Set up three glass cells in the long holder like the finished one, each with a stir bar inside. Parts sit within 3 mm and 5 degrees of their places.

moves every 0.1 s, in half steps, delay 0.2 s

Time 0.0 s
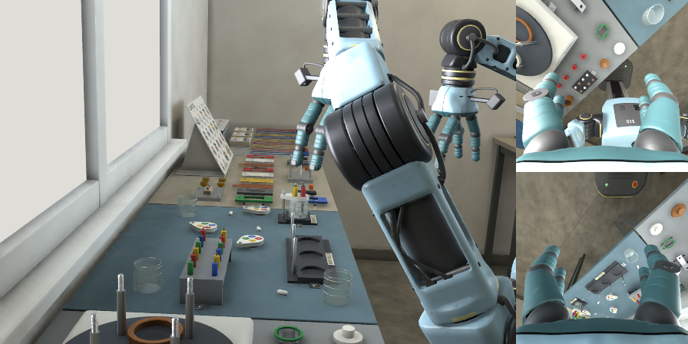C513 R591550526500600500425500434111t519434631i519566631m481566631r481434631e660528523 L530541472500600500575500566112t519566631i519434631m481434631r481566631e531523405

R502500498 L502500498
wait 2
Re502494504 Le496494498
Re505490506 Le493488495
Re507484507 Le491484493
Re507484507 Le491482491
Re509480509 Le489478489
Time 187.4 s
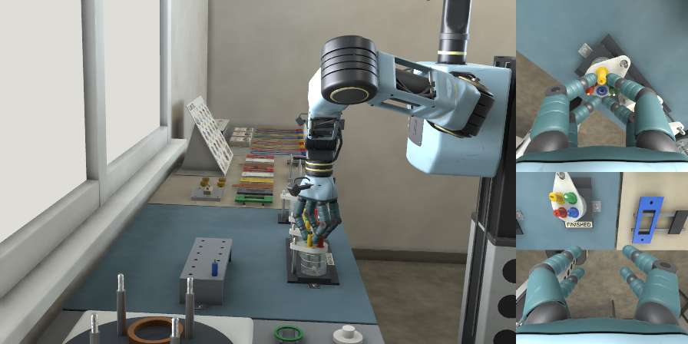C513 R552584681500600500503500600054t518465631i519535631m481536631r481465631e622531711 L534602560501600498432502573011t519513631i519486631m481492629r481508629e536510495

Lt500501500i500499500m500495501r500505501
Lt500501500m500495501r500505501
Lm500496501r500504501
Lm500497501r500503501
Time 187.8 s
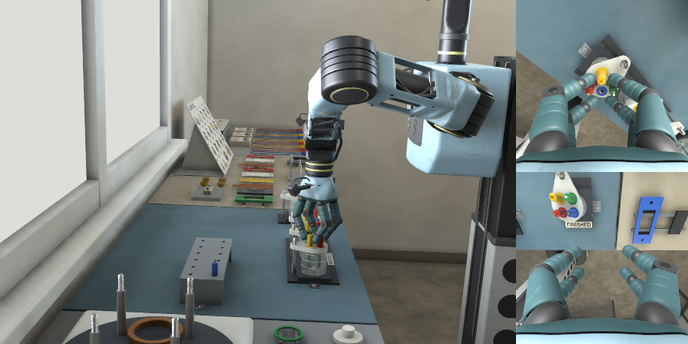C513 R552584681500600500503500600054t518465631i519535631m481536631r481465631e622531711 L534602560501600498432502573016t519516631i519484631m481487630r481513630e536510495

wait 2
L502470498
L495444494t500501500i500499500m500499500r500501500e518468482
L463430474
L427436451
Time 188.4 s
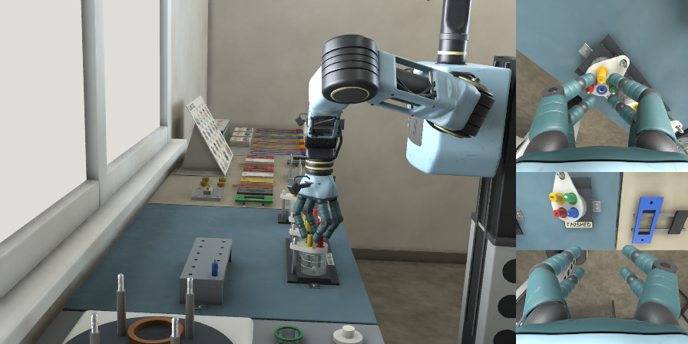C513 R552584681500600500503500600054t518465631i519535631m481536631r481465631e622531711 L534600560501600498432502573017t519517631i519483631m481483631r481517631e537510494

L392460429502500500500i500499500
L373482417e529532447
L364504411
L364514409500500502500
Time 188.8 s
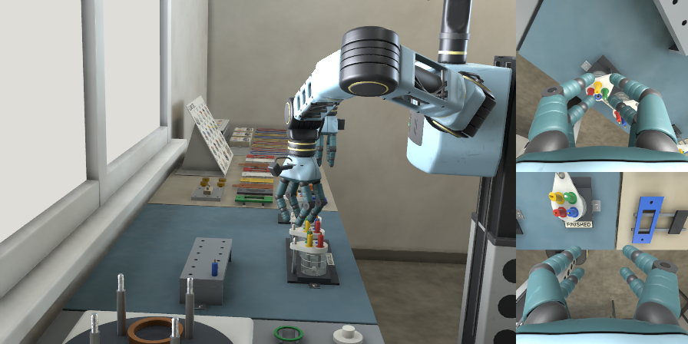C513 R552584681500600500503500600054t518465631i519535631m481536631r481465631e622530711 L521590552501600499432501573019t519517631i519482631m481483631r481517631e543506487

L364526409
L371534415500500504500
L394546430
L424552449
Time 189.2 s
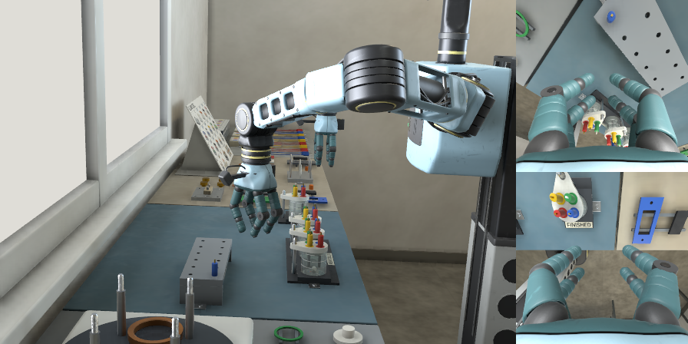C513 R552584681500600500503500600054t518465631i519535631m481536631r481465631e622530711 L497592537501600500432501573020t519518631i519482631m481483631r481517631e544512482

L459540470
hold
L498506496
hold
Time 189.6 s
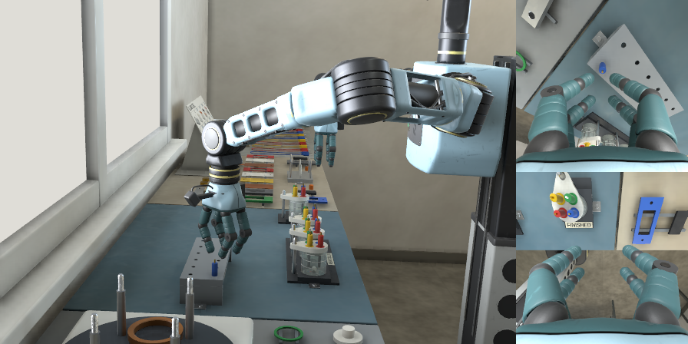C513 R551584681500600500503500600054t518465631i519535631m481536631r481465631e622530711 L484600529501600500432500573020t519518631i519482631m481483631r481517631e541517485

hold
hold
hold
hold
hold
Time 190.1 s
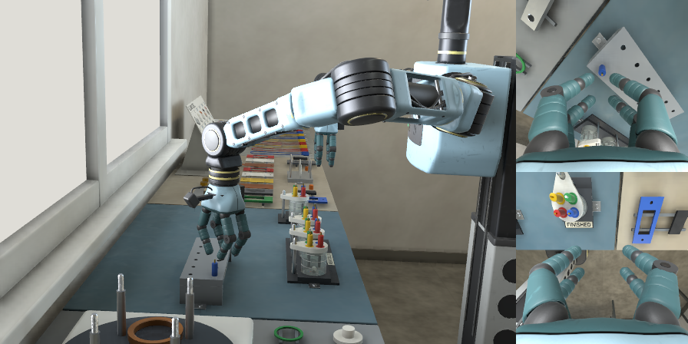C513 R552584681500600500503500600054t518465631i519535631m481536631r481465631e622530711 L484600529500600500432500573020t519518631i519482631m481483631r481517631e541518485

L502498502
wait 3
L502518500
L502534502
L502540502
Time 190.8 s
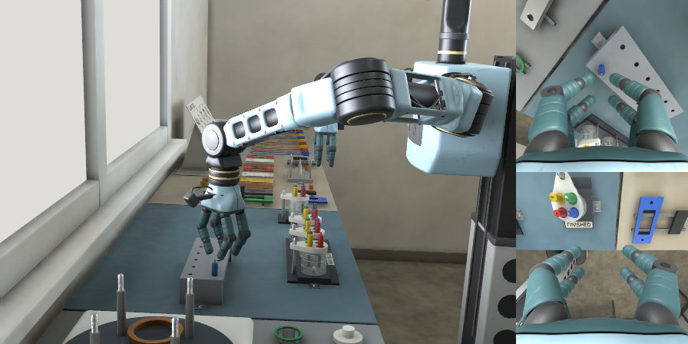C513 R552584681500600500503500600054t518465631i519535631m481536631r481465631e622530711 L484600529500600500432500573020t519518631i519482631m481483631r481517631e541518485

L502532500t500496500i500505500m500504500r500496500
L502520498
Lt500496500
Lt500496500i500505500m500504500r500496500
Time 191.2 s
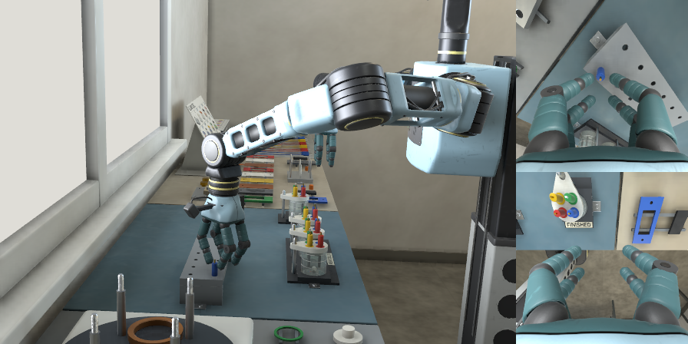C513 R552584681500600500503500600054t518465631i519535631m481536631r481465631e622530711 L484606529500600500432500573018t519517631i519483631m481483631r481517631e540520486

Lt500496500m500504500r500496500
Lt500499499i500504498m500503499r500497499
Lt500496498i500508496m500506497r500494497
hold
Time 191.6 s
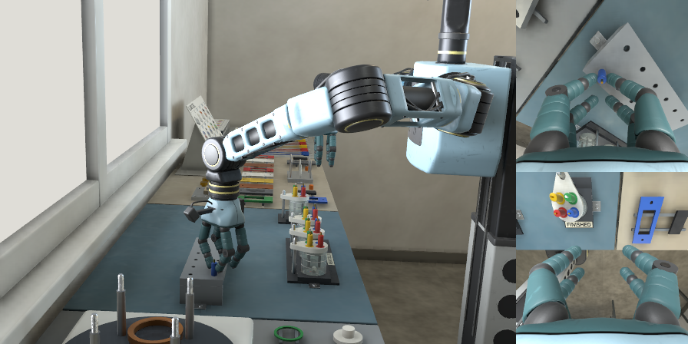C513 R552584681500600500503500600054t518465631i519535631m481536631r481465631e622530711 L484607529500600500432500573009t519512631i519487631m481488631r481512631e539521486

L502494500t500495498i500508497m500505498r500495498
L502470500i500507498
L502442500
L504414500e515462488
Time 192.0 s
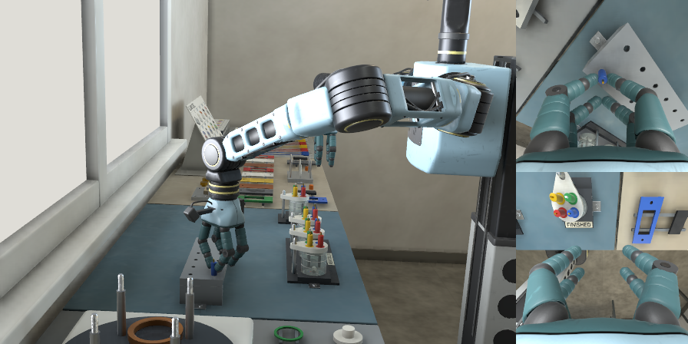C513 R552584681500600500503500600054t518465631i519535631m481536631r481465631e622530711 L484607529500600500432500573008t519512630i519489630m481493628r481507628e539521486

L511400505
L538396522
L571400543
L601414564
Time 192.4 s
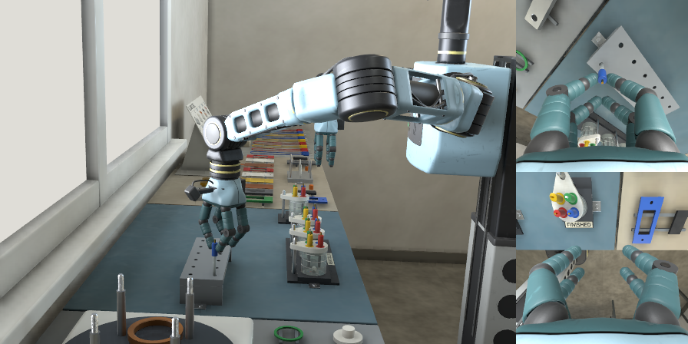C513 R552584681500600500503500600054t518465631i519535631m481536631r481465631e622530711 L485595529499600500432500573008t519512630i519488631m481493628r481507628e542515484

L618430574
L627442579e514466499
L629446581e509464505
L629446581e502460518
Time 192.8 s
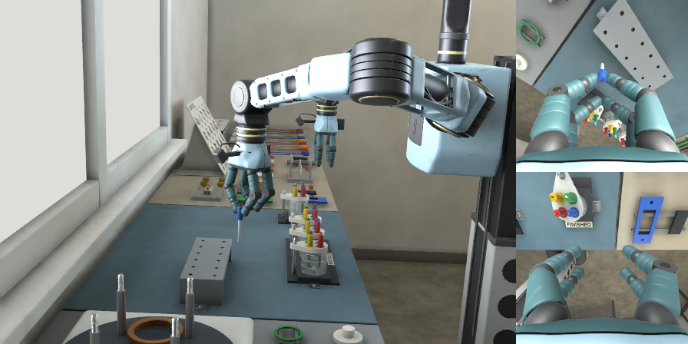C513 R552584681500600500503500600054t518465631i519535631m481536631r481465631e622530711 L499579539499600500432499574008t519512630i519488631m481493628r481507628e547509480

L631450583e495458527
L631464581e486458542
L625488578e477464551
L599544560e467486552
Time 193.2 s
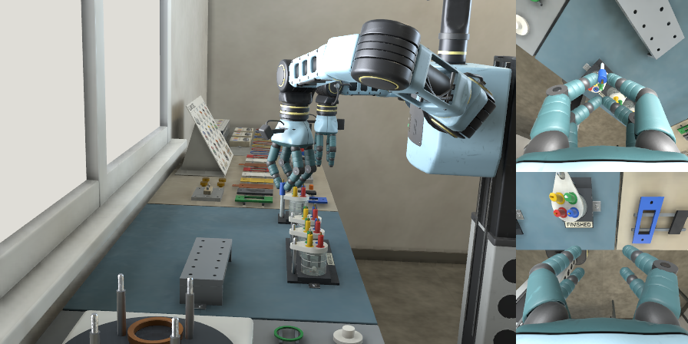C513 R552584681500600500503500600054t518465631i519535631m481536631r481465631e622530711 L521570553498600499432499573008t519512630i519488631m481493628r481507628e548502483

L569594541e457512551
L538614520e458530541
L519602508504500498500e467532530
L510566501e480526518
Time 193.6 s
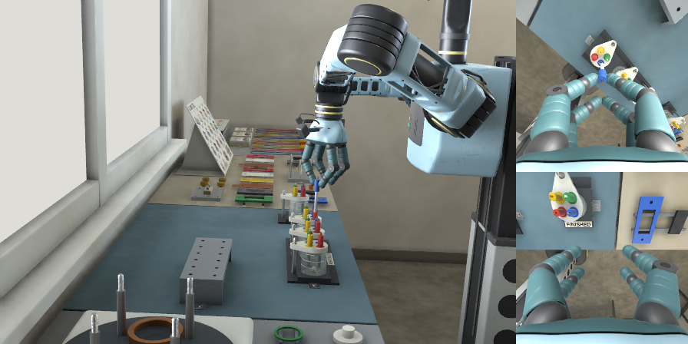C513 R552584681500600500503500600054t518465631i519535631m481536631r481465631e622530711 L538575565499600499432500573008t519512630i519488631m481493628r481507628e543498492

hold
hold
hold
hold
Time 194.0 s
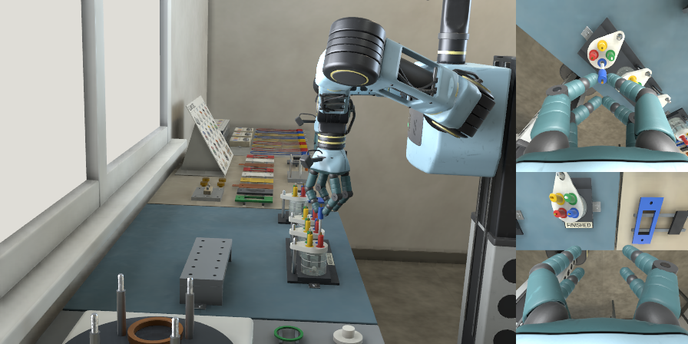C513 R551584681500600500503500600054t518465631i519535631m481536631r481465631e622530711 L540588566500600500432500573008t519512630i519488631m481493628r481507628e538503496

hold
hold
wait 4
L500500498
hold
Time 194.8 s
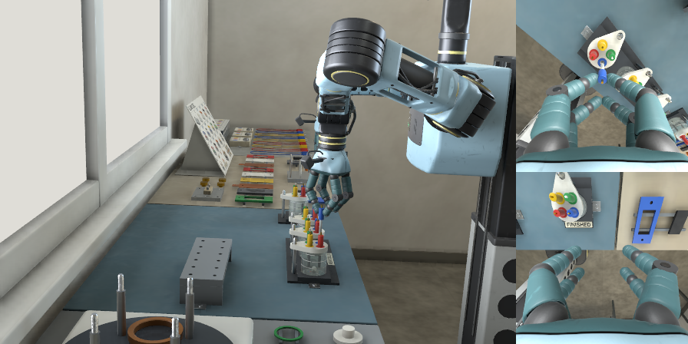C513 R552584681500600500503500600054t518465631i519535631m481536631r481465631e622530711 L541588566500600500432500573008t519512630i519488631m481493628r481507628e538503495

hold
hold
L502510498498500500500
L504522498
L504538498
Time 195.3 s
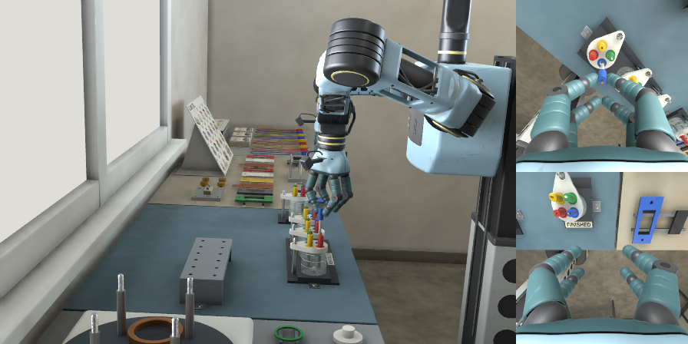C513 R552584681500600500503500600054t518465631i519535631m481536631r481465631e622530711 L540588566500600500432500573008t519512630i519488631m481493628r481507628e538503495

L502546500
L502554498
L502552498
L504540498
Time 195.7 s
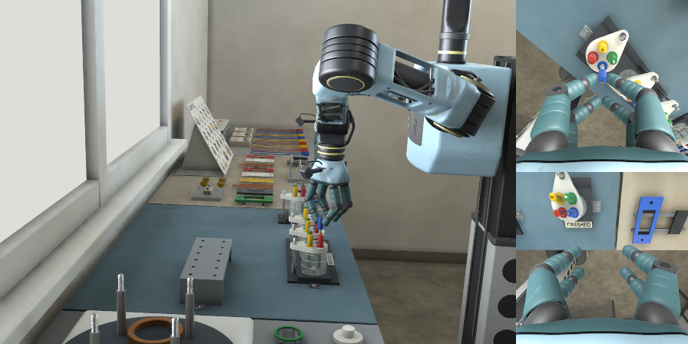C513 R552584681500600500503500600054t518465631i519535631m481536631r481465631e622530711 L540595566500600499432501573008t519512630i519488631m481493628r481507628e536505497

L502526498500500502500t500497499i500506498
Lt500499500i500502499m500501500r500499500
L502504498t500501500i500499500m500499500r500501500
Lt500503500i500497500m500497500r500503500
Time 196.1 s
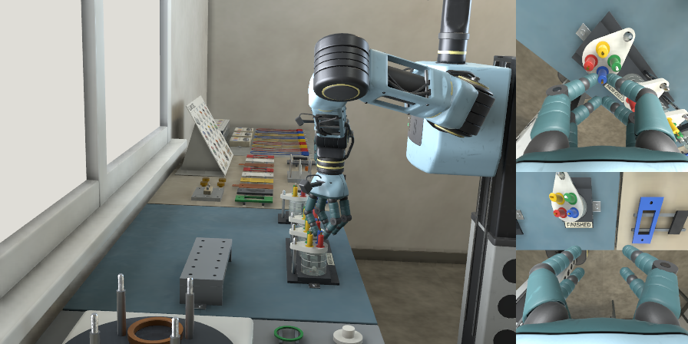C513 R552584681500600500503500600054t518465631i519535631m481536631r481465631e622530711 L540602566500600499432500573008t519512630i519488631m481493629r481507628e534509500

Li500497500m500497500r500503500
Lt500502500
Li500498500m500496501r500504501
Lt500501500i500498500m500495501r500505501
Lm500494502r500506502
Lt500501501
hold
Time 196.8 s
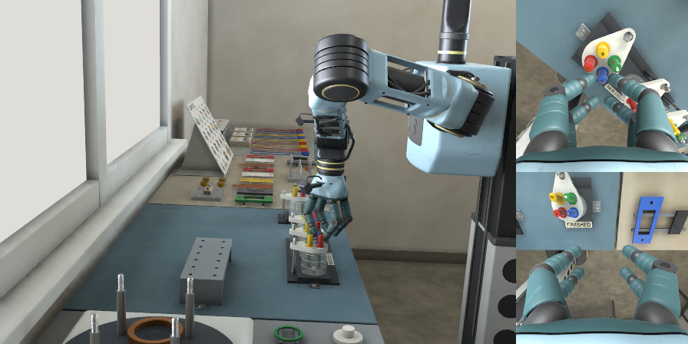C513 R552584681500600500503500600054t518465631i519535631m481536631r481465631e622530711 L540602566499600499432500574015t519516630i519484631m481488629r481512629e534509500

Lm500498501r500502501
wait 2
L502472498
L499444494t500506500i500494500m500494500r500506500e518468482
L489414473t500514500i500486500m500486500r500514500
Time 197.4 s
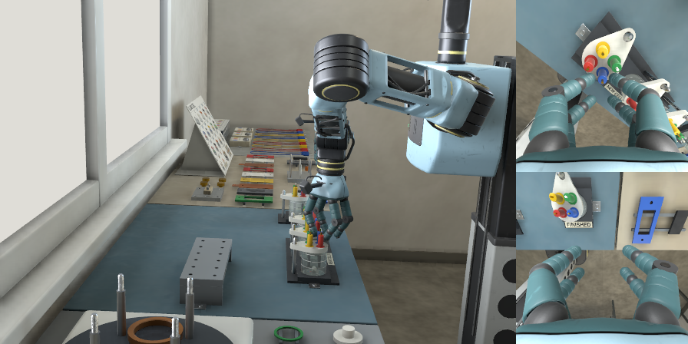C513 R552584681500600500503500600054t518465631i519535631m481536631r481465631e622530711 L541602566499600499432500574017t519517631i519483631m481483631r481517631e534509500

L475400448
L459400416
L447410395
L441420379500500498500
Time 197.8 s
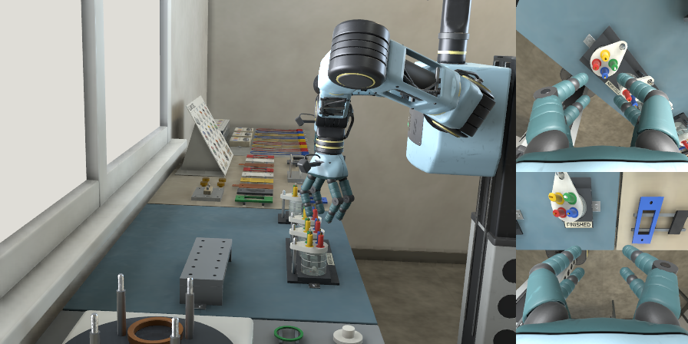C513 R552584681500600500503500600054t518465631i519535631m481536631r481465631e622530711 L538587561499600499432500573041t519529632i519472631m481472631r481528631e540504492

L441430379
L449440393500500498500
L459454416
L475472448
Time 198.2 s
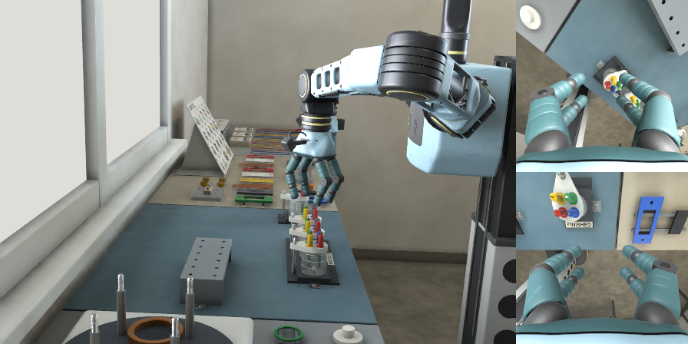C513 R552584681500600500503500600054t518465631i519535631m481536631r481465631e622530711 L528574541500600501432499573045t519531631i519470631m481470631r481530631e556507473

hold
L497496492
hold
hold
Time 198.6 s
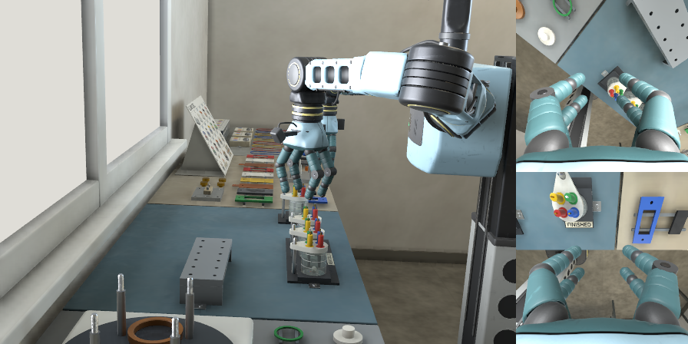C513 R552584681500600500503500600054t518465631i519535631m481536631r481465631e622530711 L523569533500600501432499574045t519531631i519469631m481470631r481530631e563511467

hold
L502500498
hold
hold
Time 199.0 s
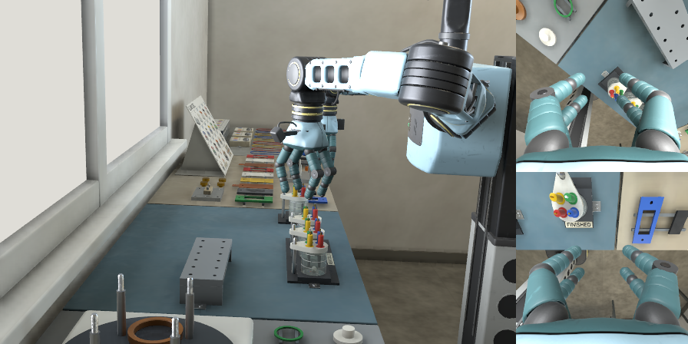C513 R552584681500600500503500600054t518465631i519535631m481536631r481465631e622530711 L523569532500600500432500573045t519531631i519469631m481470631r481530631e563511467

hold
hold
hold
hold
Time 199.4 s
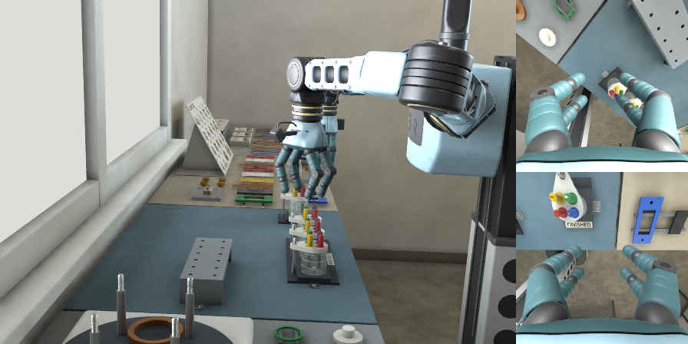C513 R552584681500600500503500600054t518465631i519535631m481536631r481465631e622530711 L523569532500600500432500573045t519531631i519469631m481470631r481530631e563511467

done
